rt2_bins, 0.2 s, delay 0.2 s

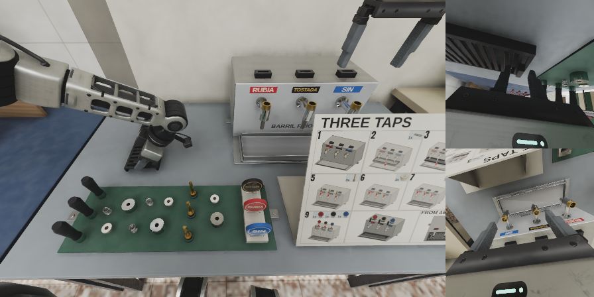R 528 -233 1068, 0 0 -100, -15 99 0, 101. L 419 305 786, -12 62 -78, -98 -19 0, 37. Base. Head 8 47. Camera 119 11 1205, 67 10 -73, 14 -99 0

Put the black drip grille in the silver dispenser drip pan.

0 128 128 128 128 128 128 20 128 128 128 128 128 128 255 128 128 128 128 128
